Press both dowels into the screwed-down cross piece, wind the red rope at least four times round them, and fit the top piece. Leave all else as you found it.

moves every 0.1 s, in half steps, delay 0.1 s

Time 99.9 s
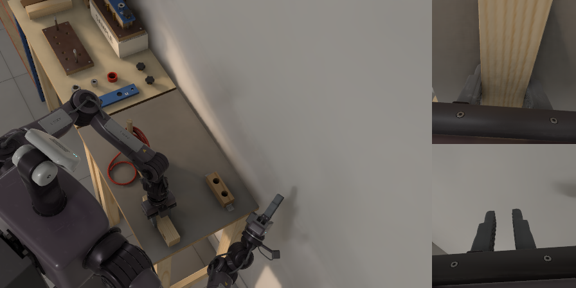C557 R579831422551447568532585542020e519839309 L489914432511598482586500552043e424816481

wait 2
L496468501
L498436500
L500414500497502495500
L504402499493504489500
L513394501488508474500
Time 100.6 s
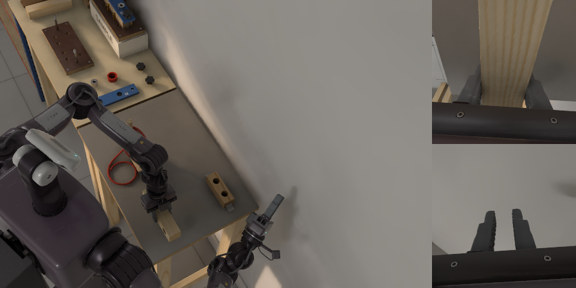C557 R579831422551447568532585542020e519839309 L490896432515597480586498551043e420808485

L520394506482512459500e418470542
L523398519483514446500
L524402531488512439500
L520406549497506435500
L513412563507500433500
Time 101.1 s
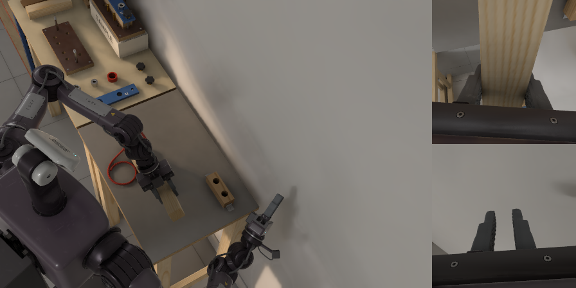C557 R579831422551447568532585542020e519839309 L496869440557575466580459543043e390805495

L499420574516494437500
L489426585521490443500
L478436590525486449500
L468442590528482454500e400500470
L460450590533480459500e412494468
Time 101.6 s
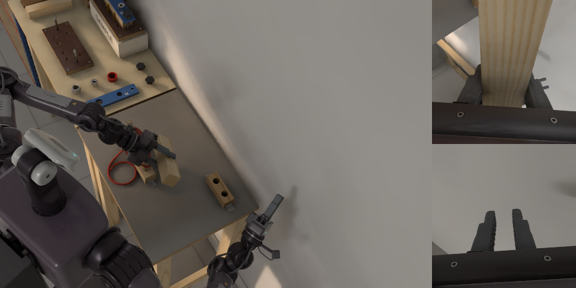C557 R579831422551447568532585542020e519839309 L493850463590541487543417535043e357807490

L452458590534478463500e422492465
L443466590536474469500
L437474587537474473500
L431490582538472477500
L429506574536472479500
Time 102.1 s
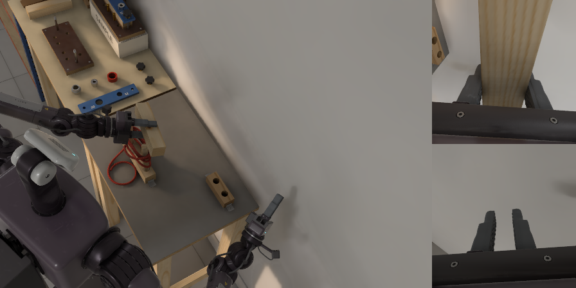C557 R579831422551447568532585542020e519839310 L476842488597513519512401508043e338805480

L440532558527476485500
L457556537520484491500
L479562517511492493500
L495556503
L500532498
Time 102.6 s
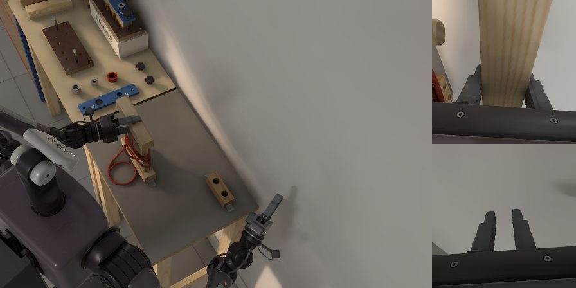C557 R579831422551447568532585542020e519839310 L466856497595501533503400493043e340812480

hold
L499498496
hold
hold
L500498498500498502500
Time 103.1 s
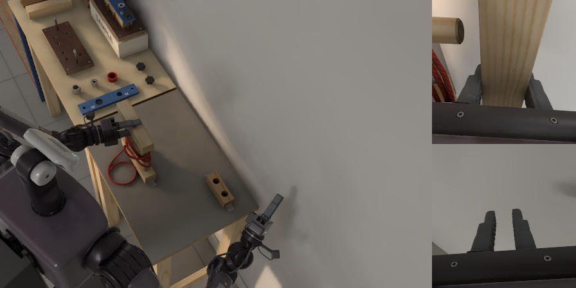C557 R579831422551447568532585542020e519839310 L467858497594501533504400494043e341813480

L501500496
L501506496
L499514496
L500516498
L500514498
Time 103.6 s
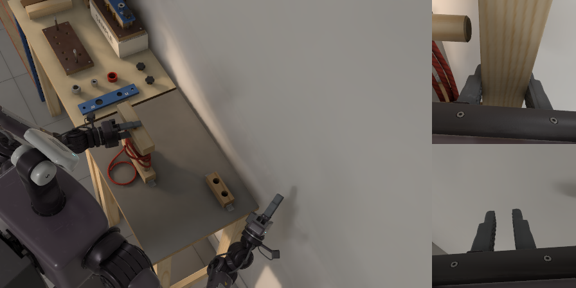C557 R579831422551447568532585542020e519839310 L467860496594502534504400493043e342814481

L498510499
L497506497
L504502489
L508500482
L509498479
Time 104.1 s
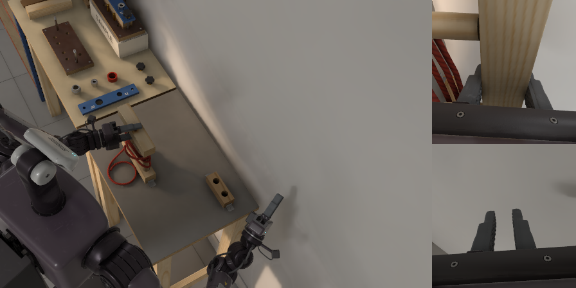C557 R579831422551447568532585542020e519839310 L468862496594502534504400493043e343816481

L508498482e512502507
L506498484
hold
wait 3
L506498484
L509498479
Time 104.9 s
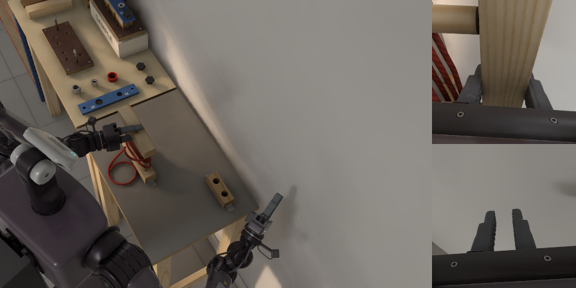C557 R578831422551447568532585542020e519839310 L468862495594502535505400493043e344816482

L513500476
hold
hold
L509504479495506497500
L509508479490506494500
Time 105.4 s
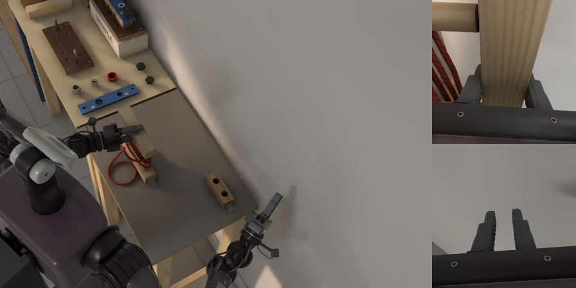C557 R578831423550447568532585542020e519839310 L468862495594501535504400493043e345817482

L509510479489504496500
L508512482491504498500
L508514482491504498500
L506518484
L505522486
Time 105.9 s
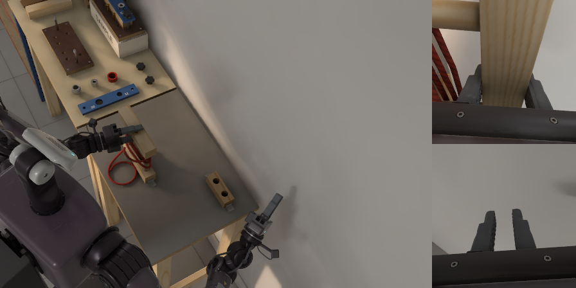C557 R578831422550447568532585542020e519839310 L468863494594499535500400496043e346818482

L502524491
L502500500500500500500
hold
L503500495
hold
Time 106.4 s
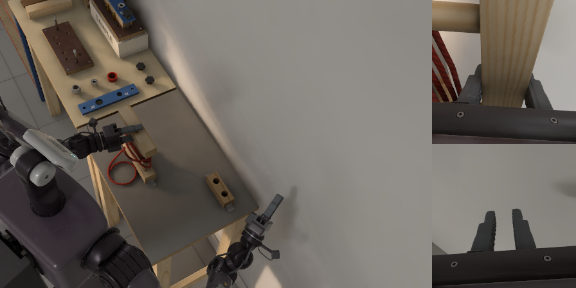C557 R579831422551447568532585542020e519839310 L469862495594498535500400495043e346818482

hold
hold
L502498489499502504500
L503498485502504510500
L504498481502506508500
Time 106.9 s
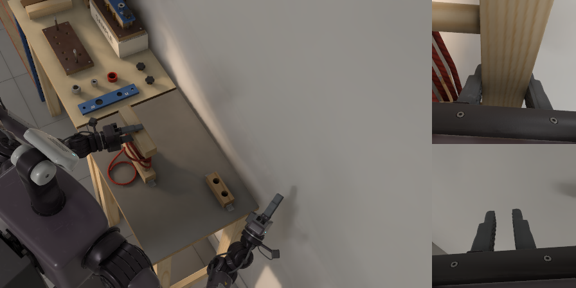C557 R579831422551447568532585542020e519839310 L469862495594501535503400494043e345817482

L505498478501506504500
L507500478
L509500477500506500500
L509500477
hold
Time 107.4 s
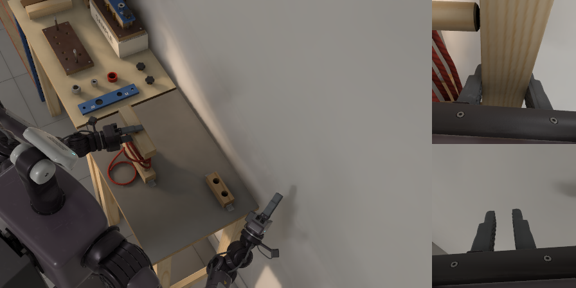C557 R578831423550447568532585542020e519839310 L468862494594502533505400492043e344816482

hold
L507502478496504499500
L507504480493504498500
L507508480491506496500
L507508480488506495500
L507510480489504496500
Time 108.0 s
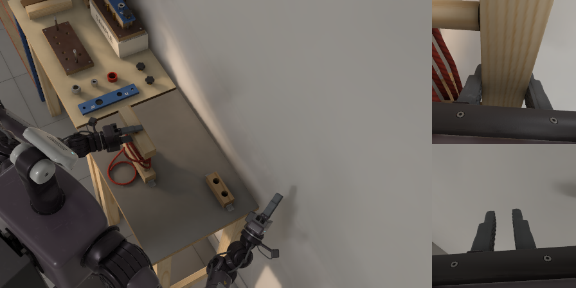C557 R578831422550447568532585542020e519839309 L468863494594500533501400496043e345817482

L507512480
L506516480492504500500
L506520480
L507514480
hold
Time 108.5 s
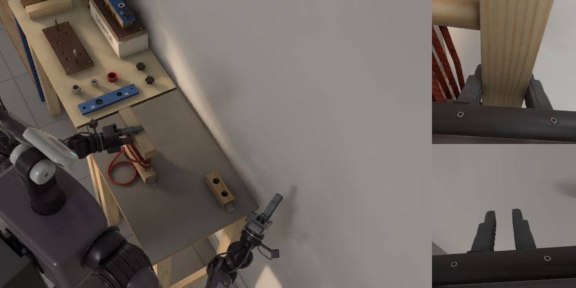C557 R578831422551447568532585542020e519839309 L468865494594499533499400500043e346819482

hold
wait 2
L506510480
L504514483
L503516487499502502500
L502514489
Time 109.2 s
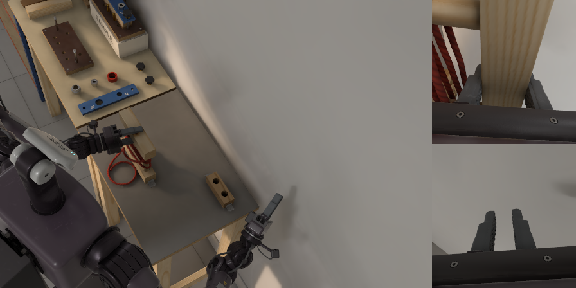C557 R579831422551447568532585542020e519839309 L468866494594500533500400500043e346819482

L498514492
L497518497
L498514499
L496516501
L496518501499500502500
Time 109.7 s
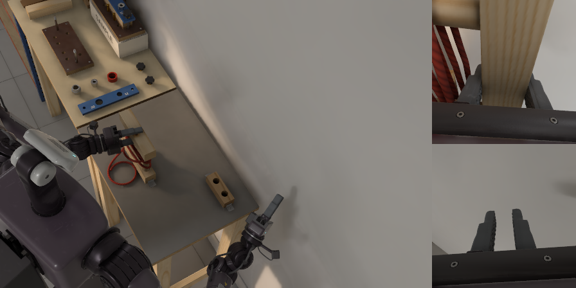C557 R579831421551447568532585542020e519839309 L468867495595499532499400500043e346820482

L496522501
L496522499
hold
hold
L496512499
L495504497497500503513
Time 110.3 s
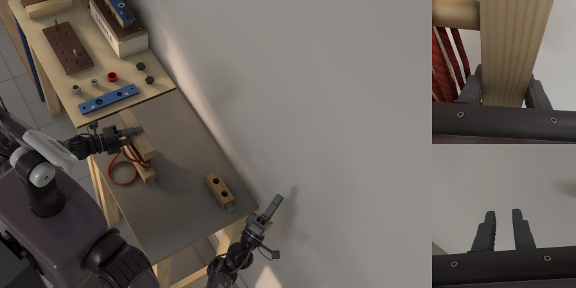C557 R579831422551447568532585542020e519839310 L468867495595499533499400500043e346820482

L495502497
hold
hold
hold
L498498499500500500500
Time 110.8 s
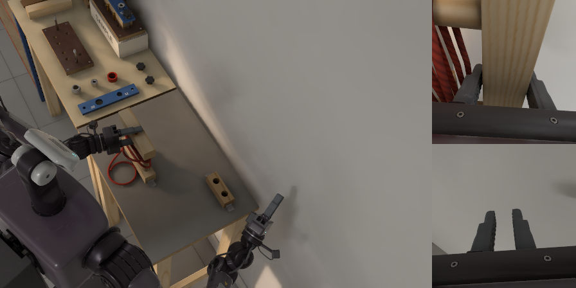C557 R579831422551447568532585542020e519839310 L468867495595500533500400501056e346819481

L495498497
L476498493
L453498484
L433496477
L421494478500500500507
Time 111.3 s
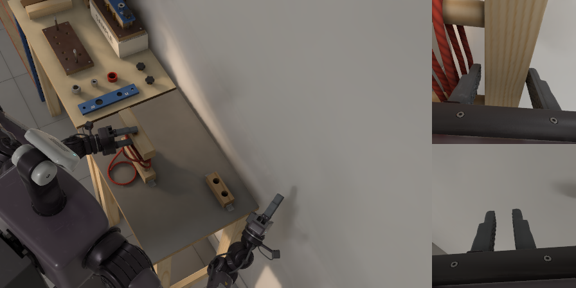C557 R579831422551447568532585542020e519839310 L461867493595500533500400501056e339815478

L421476498
L428458517500500500514
L439450527
L446450531500502498519
L455456527
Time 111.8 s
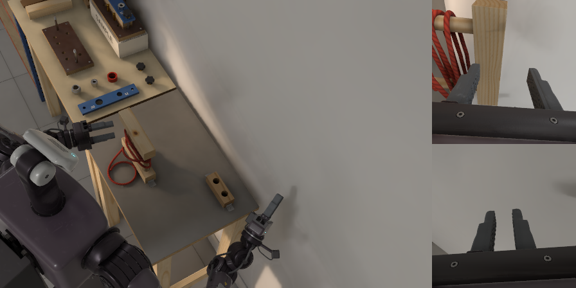C557 R579831422551447568532585542020e519839310 L441858495595501533500400501073e326799468

L465468519
L481482509
hold
L500498500
hold
